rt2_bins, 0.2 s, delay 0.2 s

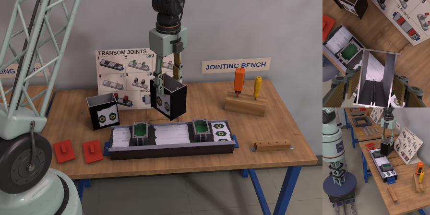R 695 72 281, -1 1 -100, 99 -17 -1, 72. Base. Camera -130 -600 993, 60 52 -61, 64 -77 -3

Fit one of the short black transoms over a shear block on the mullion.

0 140 93 121 128 128 87 165 128 128 128
